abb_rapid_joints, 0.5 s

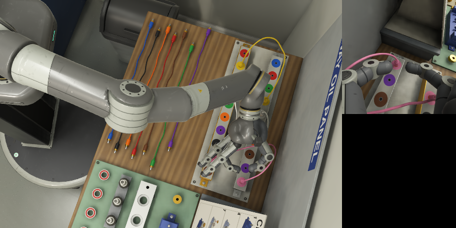R joints 24 81 49 67 106 -112 72, 751 -212 92, 6 -83 -55, -99 -13 8, 23, tips 0 -24 158, 30 125 157, 0 22 160, -30 125 157. Torso joints 871. Base. Camera 543 -364 1408, -2 23 -97, 99 10 0
MoveAbsJ [24.3,81.4,49.4,67.1,106.0,-111.7,72.2], vmax, fine, tool0;
g_MoveTo 22.9;
Set_thumb [0.0,-24.2,157.8];
Set_index [30.3,124.7,156.9];
Set_middle [0.0,22.0,160.3];
Set_ring [-30.3,124.9,156.6];
Set_torso [870.6];
Set_base [0.0,0.0,0.0];

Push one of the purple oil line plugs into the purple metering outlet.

MoveAbsJ [24.4,82.6,49.3,66.1,104.2,-109.9,71.5], vmax, fine, tool0;
g_MoveTo 23.0;
Set_thumb [0.0,-24.3,157.7];
Set_index [30.3,124.2,157.4];
Set_middle [0.0,22.1,160.2];
Set_ring [-30.3,124.3,156.8];
Set_torso [871.6];
